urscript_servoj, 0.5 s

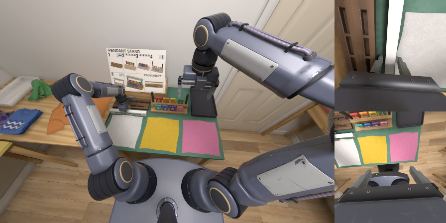R joints -30 14 9 86 -18 93 40, 370 -74 421, 0 0 -100, 0 -100 0, 110. L joints 21 50 2 81 -29 45 -90, 526 363 32, 0 0 -100, -100 0 0, 42. Torso joints 556. Base. Head 5 55. Camera 45 7 759, 57 5 -82, 9 -100 0
servoj([-0.5300, 0.2406, 0.1517, 1.5058, -0.3062, 1.6225, 0.7003]) # right
rq_move(0) # right
servoj([0.3667, 0.8797, 0.0302, 1.4192, -0.5082, 0.7828, -1.5647]) # left
rq_move(158) # left
set_torso([0.556])
set_base([0.000, 0.000, 0.0000])
set_head([0.0886, 0.9591])

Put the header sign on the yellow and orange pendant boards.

servoj([0.3690, 0.8952, 0.0271, 1.4151, -0.5113, 0.7718, -1.5620]) # left
rq_move(251) # left
set_head([0.0891, 0.9579])
